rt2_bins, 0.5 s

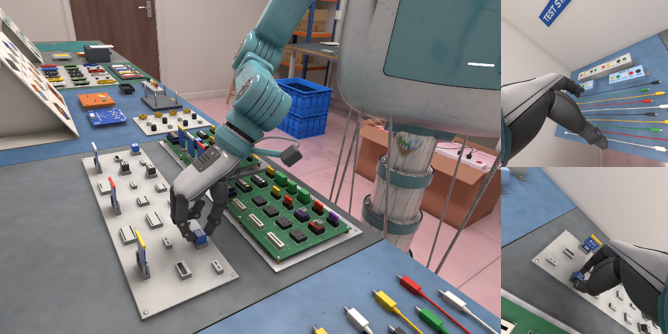R 458 -302 25, 2 -2 -100, 81 -59 3, 6, tips 15 31 124, 15 61 125, 6 43 74. L 491 113 307, 0 0 -100, -100 0 0, 96, tips 15 12 123, 21 -106 124, 4 -106 125. Base. Camera 801 -82 356, -82 -33 -47, -40 91 5

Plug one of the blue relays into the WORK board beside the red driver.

0 128 128 128 128 128 128 255 129 136 125 130 119 125 128 128 126 128 128 128 128 128 128 0 128 128 128 128 128 128 128 128 128 128 128 128
